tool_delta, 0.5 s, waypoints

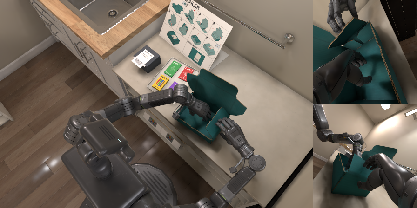R 212 1106 413, -40 64 65, -34 -77 54, 54, tips 15 12 124, 21 80 125, 4 82 126, -13 82 121, -28 84 109. L 122 1180 515, 3 99 14, -90 -3 43, 45, tips 15 -16 124, 21 -76 125, 4 -77 125, -13 -77 121, -28 -79 110. Base. Camera 1979, -8 89 45, 100 9 0

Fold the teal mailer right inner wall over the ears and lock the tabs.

R496505513551514483501t500500500i500503501m500500500r500500500l500500500 L502501511497501501507t500501500i502486502m500500500r500499500l500500500 B500500500
